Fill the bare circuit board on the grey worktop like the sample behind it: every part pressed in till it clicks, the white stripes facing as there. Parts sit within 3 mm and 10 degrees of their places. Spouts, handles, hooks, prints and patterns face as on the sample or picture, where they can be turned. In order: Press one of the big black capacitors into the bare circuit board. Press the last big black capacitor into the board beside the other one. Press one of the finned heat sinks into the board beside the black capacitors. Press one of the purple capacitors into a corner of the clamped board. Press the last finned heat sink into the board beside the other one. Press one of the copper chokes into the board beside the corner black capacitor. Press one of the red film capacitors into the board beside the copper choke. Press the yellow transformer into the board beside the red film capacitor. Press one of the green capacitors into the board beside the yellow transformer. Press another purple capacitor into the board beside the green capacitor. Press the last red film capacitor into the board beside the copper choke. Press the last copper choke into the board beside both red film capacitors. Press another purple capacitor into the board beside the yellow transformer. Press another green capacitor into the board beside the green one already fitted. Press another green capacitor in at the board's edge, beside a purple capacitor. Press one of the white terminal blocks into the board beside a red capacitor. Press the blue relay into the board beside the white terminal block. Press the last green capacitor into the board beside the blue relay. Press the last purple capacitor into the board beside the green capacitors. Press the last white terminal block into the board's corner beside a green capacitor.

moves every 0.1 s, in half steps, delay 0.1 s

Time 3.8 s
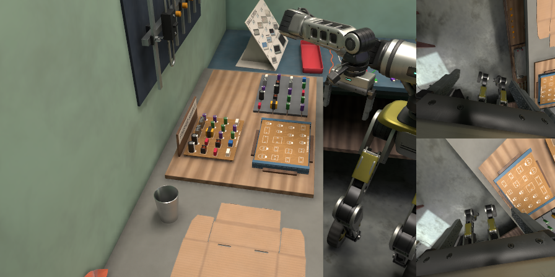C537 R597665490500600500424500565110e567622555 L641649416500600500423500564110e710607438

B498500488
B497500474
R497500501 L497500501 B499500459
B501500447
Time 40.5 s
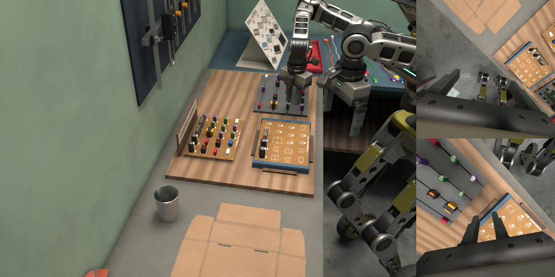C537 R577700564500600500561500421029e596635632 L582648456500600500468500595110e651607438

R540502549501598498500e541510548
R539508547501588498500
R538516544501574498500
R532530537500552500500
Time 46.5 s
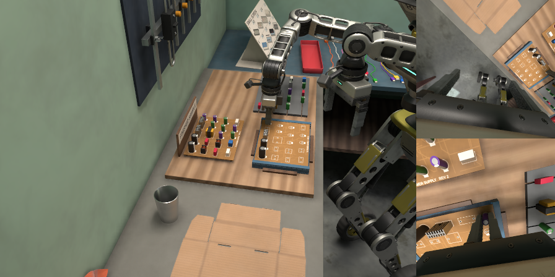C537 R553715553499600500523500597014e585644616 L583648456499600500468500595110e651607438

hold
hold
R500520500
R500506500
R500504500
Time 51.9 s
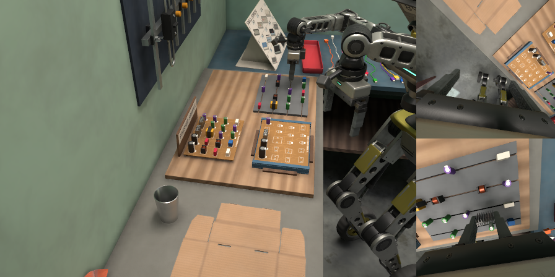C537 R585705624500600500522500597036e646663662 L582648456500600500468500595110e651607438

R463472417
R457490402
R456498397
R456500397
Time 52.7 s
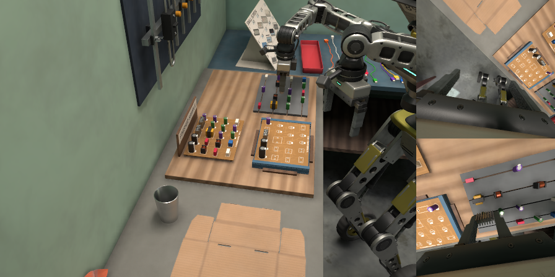C537 R568699585501600501522499597036e609645648 L582648456500600500468500595110e651607438

R456500399e429470416
R454500398e437476413
R456502399e442484406
R456502399e451488406
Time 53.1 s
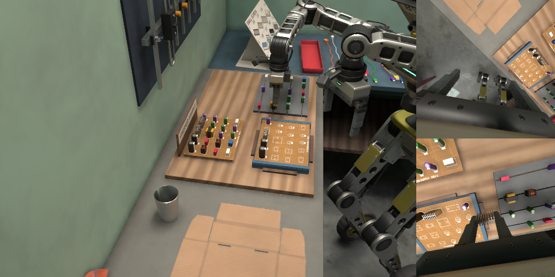C537 R559699563501600501523499597036e593638629 L582648456500600500468500595110e651607438

R459510402
R466528421
R476546444
R487552475
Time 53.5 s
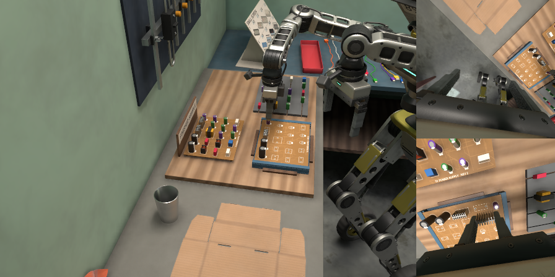C537 R551703545501600501522499597036e584638610 L582648456500600500468500595110e651607438

R496546494
R499526502
hold
R500500500
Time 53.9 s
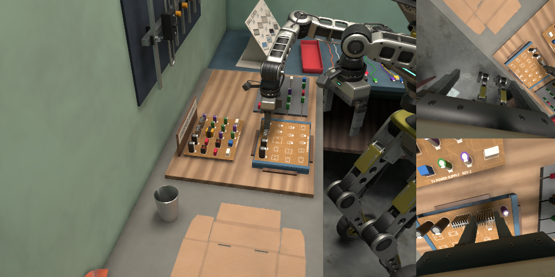C537 R550711543500600500522500597036e582642606 L582648456500600500468500595110e651607438

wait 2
R500504500
R500510500
R500520500
R500526500
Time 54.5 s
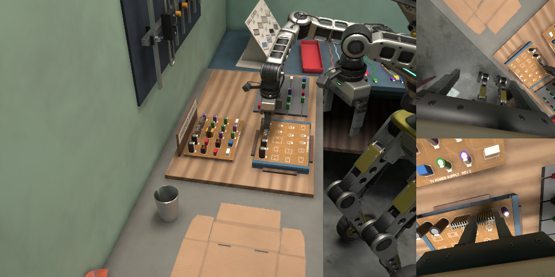C537 R550713543500600500522500597036e582643606 L582648456500600500468500595110e651607438

R500528500
R500540500
R500542500
hold
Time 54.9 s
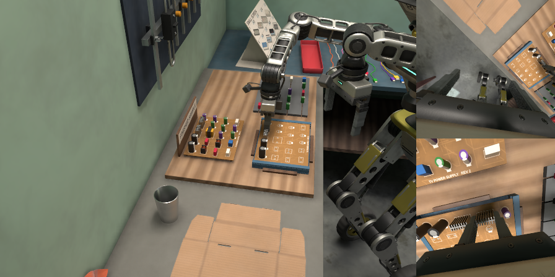C537 R550713543499600500523500597036e582644605 L583648456499600500468500595110e651607438

hold
hold
R500522500
R500506500
R500502500
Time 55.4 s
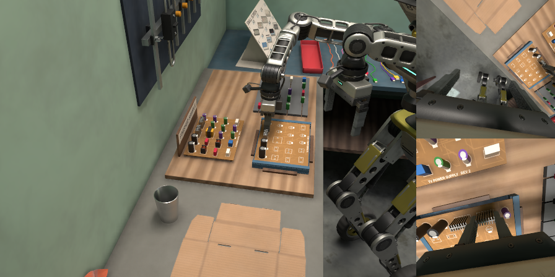C537 R550714543499600500523500597036e582644605 L583648456499600500468500595110e651607438

R500502500499500497510
R500502500499500497507
R500500500500500500500
hold
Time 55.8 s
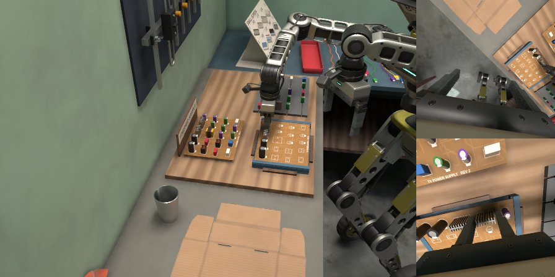C537 R550714543500600500523500597043e582644606 L582648456500600500468500595110e651607438

hold
hold
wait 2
R500472500
R500446504500500500493
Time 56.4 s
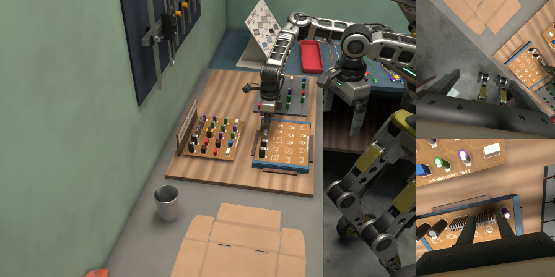C537 R550714543500600500523500597043e582644606 L582648456500600500468500595110e651607438

R507438525e513468527
R515448552e520472550
R521468580e531484576
R525488600
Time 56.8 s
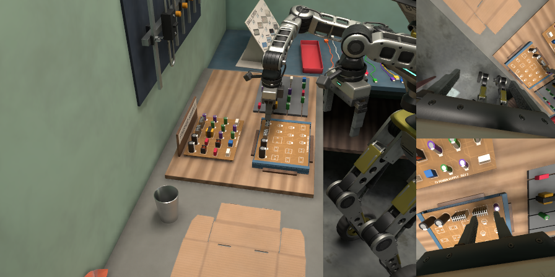C537 R552702548500600500523500597036e585638612 L582648456500600500468500595110e651607438

R529498607
R529500607
R529500607
R529502607
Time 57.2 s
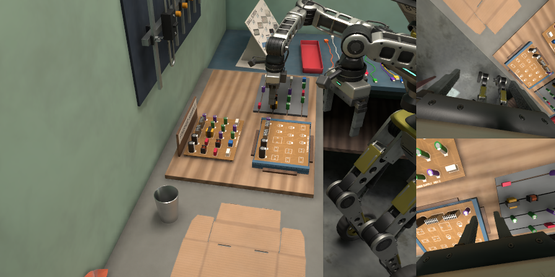C537 R557701570499600499523501597036e595640632 L582648456500600500468500595110e651607438

R529504607
R526510602
R522528581
R515548556
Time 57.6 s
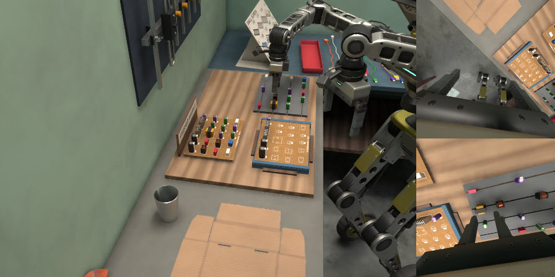C537 R563702592499600499522501597036e610646648 L582648456500600500468500595110e651607438

R507552529
R502544510
R500526500
hold
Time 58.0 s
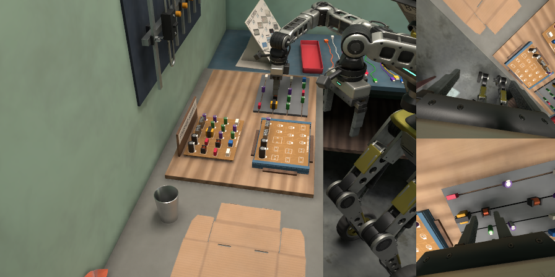C537 R565711600500600500522500597036e615650652 L582648456500600500468500595110e651607438

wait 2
R500500500
R500502500
R499516502
R499532502
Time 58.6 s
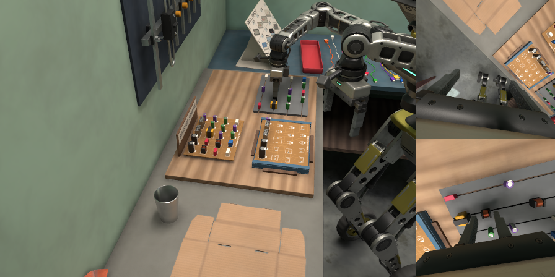C537 R565714600500600500523500597036e615650652 L582648456500600500468500595110e651607438

R500534500
R500524500
R502512501
hold
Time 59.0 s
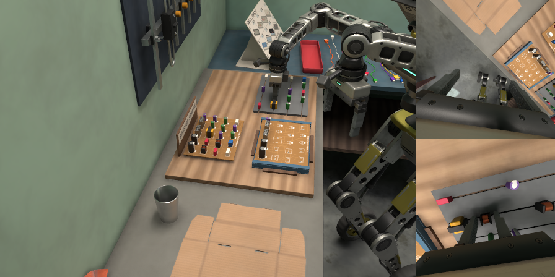C537 R565719600500600500523500597036e614651652 L582648456500600500468500595110e651607438

R500500500
R500500500500500500464
hold
hold
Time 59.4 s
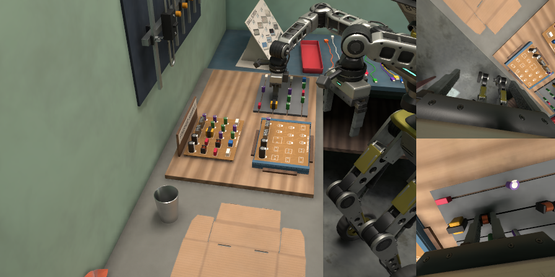C537 R565719600500600500523500597021e614651652 L582648456500600500468500595110e651607438

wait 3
R500472500
R499444497
R496432479e490478492
R493442454
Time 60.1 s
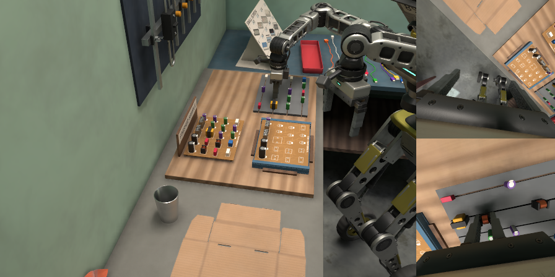C537 R565712600500600500523500597021e614649652 L582648456500600500468500595110e651607438

R489462424
R486482403
R485494392
R484500389e431470421
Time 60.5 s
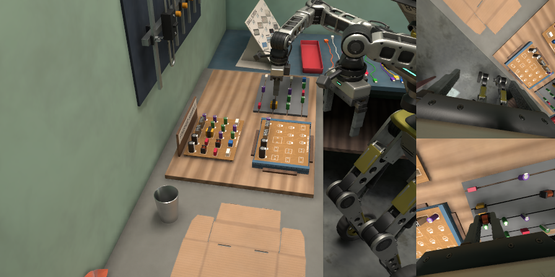C537 R563704583500600500522500597021e601643640 L582648456500600500468500595110e651607438

R484502389
R486500390
R486500390
R484498389
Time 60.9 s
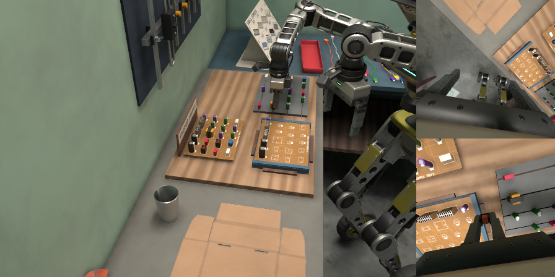C537 R560705562500600501523499597021e591639626 L582648456500600500468500595110e651607439

R485500392
R485500392
R485500392e477498395
R486500390e485500392
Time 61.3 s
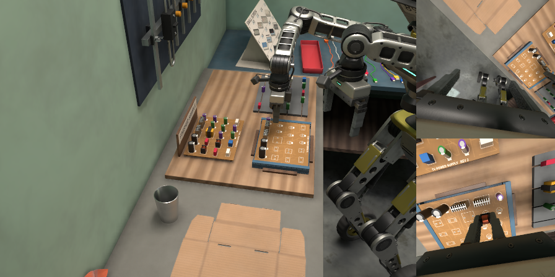C537 R557705536500600500523500597021e582639599 L582648456500600500468500595110e651607439

R486500390e493508393
R484502393e500514392
R486516403e507520396
R488530419
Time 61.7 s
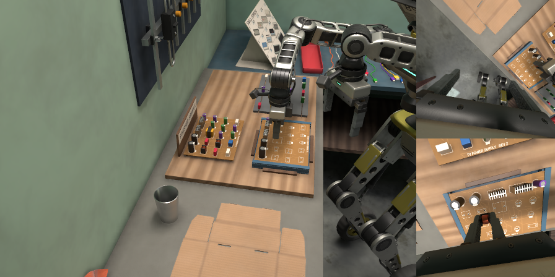C537 R554705515500600500523500597021e581640581 L582648456500600500468500595110e651607439

R492540451
R493540480
R497526497
hold
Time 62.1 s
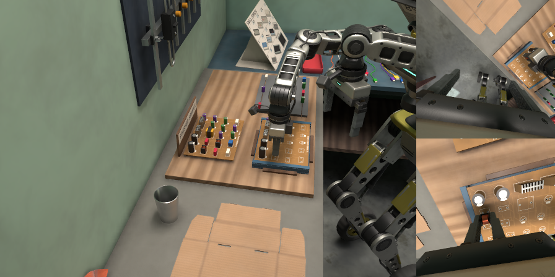C537 R552712504500600500522500597021e583646568 L582648456500600500468500595110e651607438

hold
hold
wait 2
R498498499
hold
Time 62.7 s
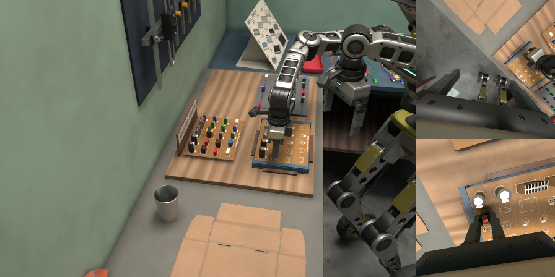C537 R552713504500600500523500597021e583647568 L582648456500600500468500595110e651607438

R500498500
hold
hold
R500508500
R500514500
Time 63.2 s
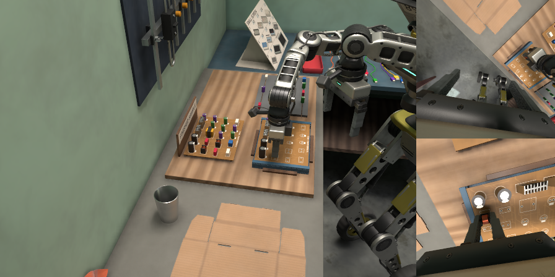C537 R552713504500600500522500597021e583646568 L582648456500600500468500595110e651607438

R500522500
R500526500
R500530500
R500542500
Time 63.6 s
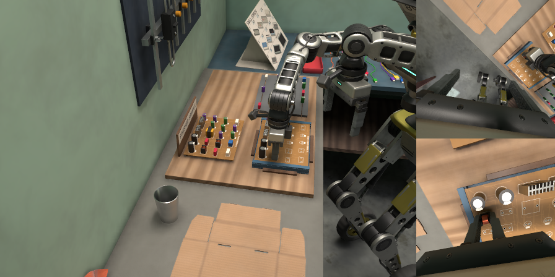C537 R552716504500600500523500597021e583648568 L583648456500600500468500595110e651607438

R500544500
hold
hold
hold
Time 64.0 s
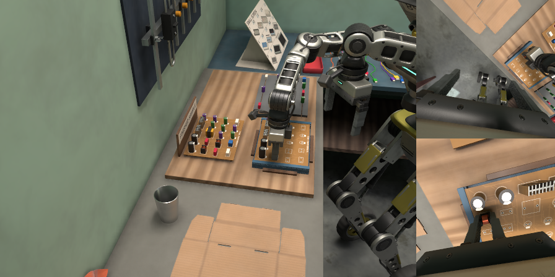C537 R552716504500600500523500597021e583649567 L583648456499600500468500595110e651607438

R500524500
R500508500
R500504500
R500504500500500500510
R500502500500500500507
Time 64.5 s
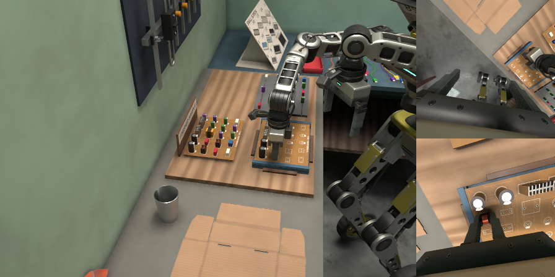C537 R552716504500600500523500597021e582648568 L582649456500600500468500595110e651608438

R500502500
hold
hold
hold
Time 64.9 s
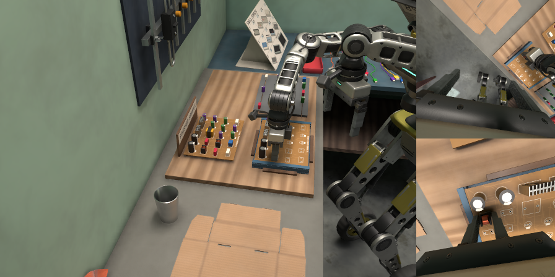C537 R552716504500600500523500597028e582648568 L582648456500600500468500595110e651607439

R500472500
R500446504
R498436525
R497446553501500498508
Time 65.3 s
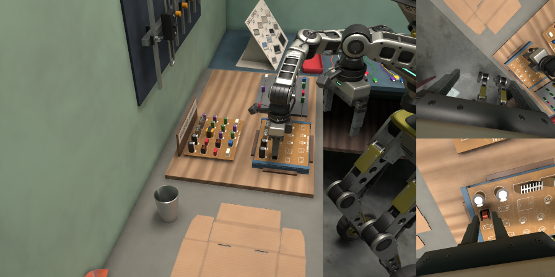C537 R552707506500600500523500597028e582644571 L582648456500600500468500595110e651607438

R496466581
R495486600
R493498610500500500500e499486606
R495500611e507488603
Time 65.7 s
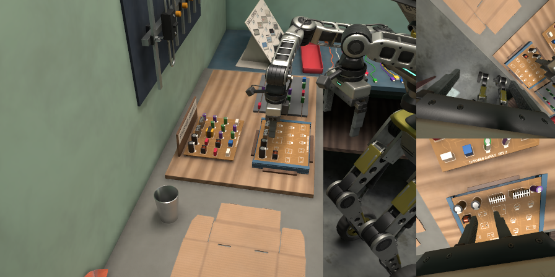C537 R551703522500600500523500597036e581640585 L582648456500600500468500595110e651607438

R495500609e513494599
R495500611e517502594
R495500611e524502593
R495502611e530504589
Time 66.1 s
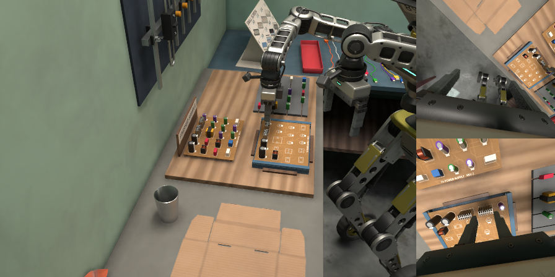C537 R550703546500600500523500597036e583639607 L582648456500600500468500595110e651607438

R495500611e534506584
R495500611e538508579
R495502609
R494508606
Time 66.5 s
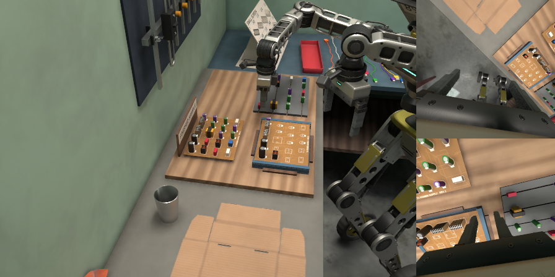C537 R549703569500600499523501597036e590640625 L582648456500600500468500595110e651607438

R495526589
R496544566
R498548536
R499542513
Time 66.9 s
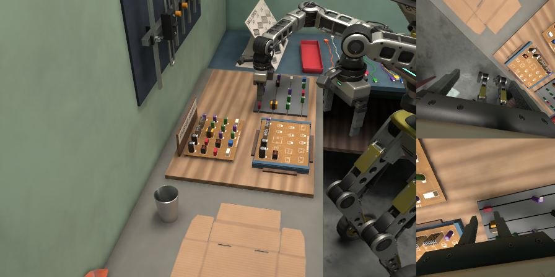C537 R548710587500600500522500597036e598645637 L582648456500600500468500595110e651607439

R499526502
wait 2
R501500498
R501502498
R501514498
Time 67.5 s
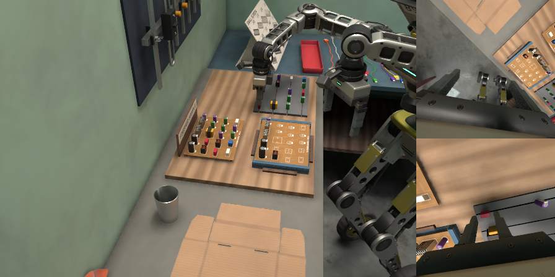C537 R548714587500600500523500597036e598646637 L582648456500600500468500595110e651607439

R501526498
R500528500
R500520500
R500510500
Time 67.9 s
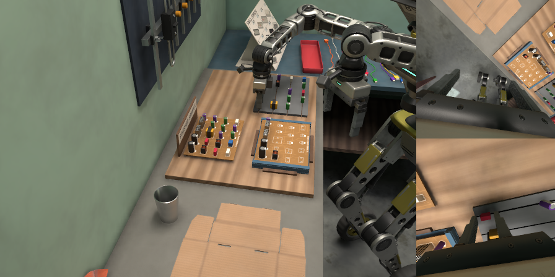C537 R548718587500600500523500597036e597647637 L582648456500600500468500595110e651607439

hold
hold
R500500500500500500464
hold
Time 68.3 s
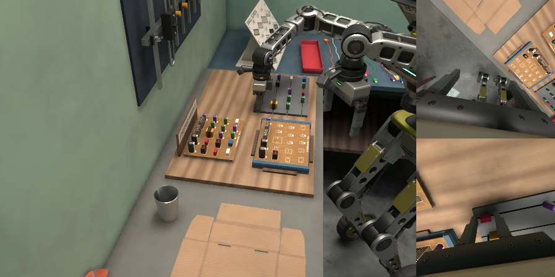C537 R548719587500600500523500597036e597648637 L582648456500600500468500595110e651607439

hold
hold
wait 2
R500470500
R499438497e504478502
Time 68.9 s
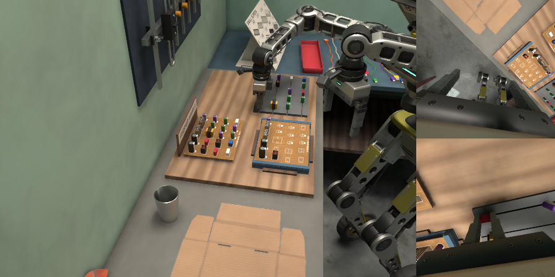C537 R548719587500600500523500597021e597648637 L582648456500600500468500595110e651607439

R501424483e502466496
R505434463e490472483
R507456431e474480463
R508476404e461480442
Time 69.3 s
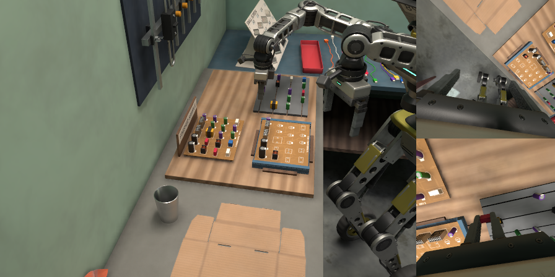C537 R548704581500600500523500597021e597643636 L582648456500600500468500595110e651607438

R511492387
R511498385
R511500387
R511500385
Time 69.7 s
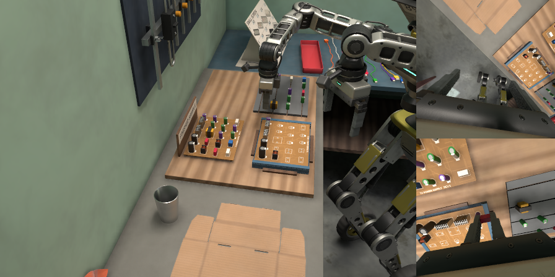C537 R551702558500600500523500597021e588639621 L582648456500600500468500595110e651607438

R511500385e472492408
R509500386e478492404
R509502386
R510506389
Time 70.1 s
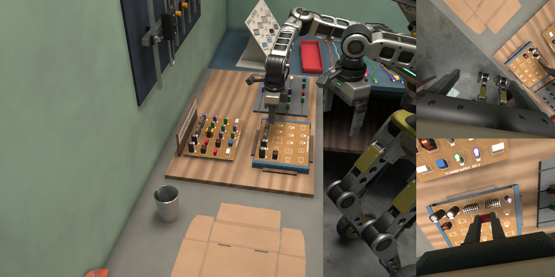C537 R553702534500600500523500597021e582638602 L582648456500600500468500595110e651607438

R509524406
R508540430
R504548460
R499544487
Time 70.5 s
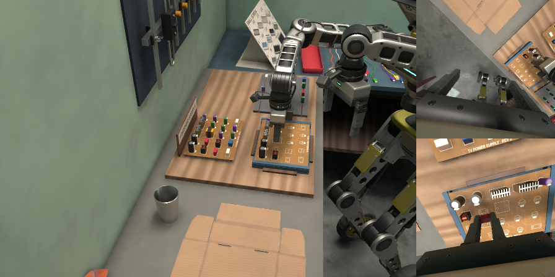C537 R555708516500600500522500597021e581641583 L582648456500600500468500595110e651607438

R498528499
hold
hold
hold
R500506500
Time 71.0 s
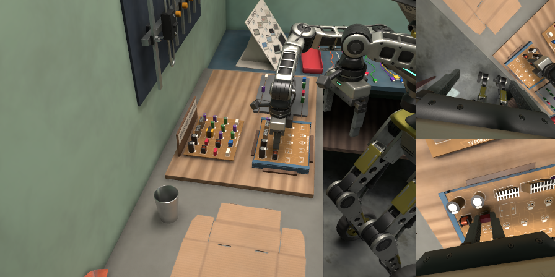C537 R555713515500600500523500597021e580645581 L582648456500600500468500595110e651607438

R500512500
R500520500
R500526500
R499536502
